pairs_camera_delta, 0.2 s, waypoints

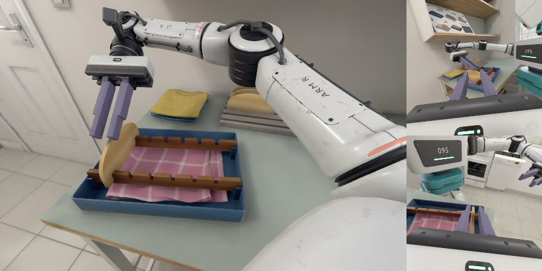R -191 -6 331, -9 95 -29, -99 -7 9, 23. L -396 32 209, 87 -30 39, 49 53 -69, 35. Base. Head -37 38. Camera 334, 0 -79 -61

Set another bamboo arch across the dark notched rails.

R: position x=+1 y=-12 z=-7 rotation rx=-1.0 ry=+5.6 rz=+5.0 | L: position x=+0 y=+0 z=+0 rotation rx=+0.1 ry=+0.1 rz=-0.1
